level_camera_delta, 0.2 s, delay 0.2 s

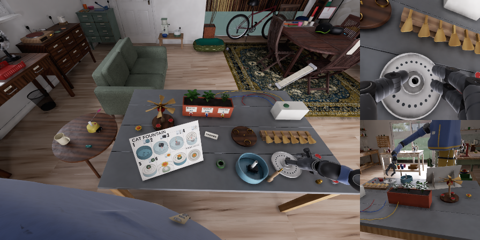R 698 822 405, 16 78 61, 97 -24 6, 41, tips 0 -32 176, 15 31 178, -15 31 178. Base. Camera 1713, 0 75 66, 100 1 0

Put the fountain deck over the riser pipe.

R500507500500500500499t500501500i500500500m500500500 B500500500
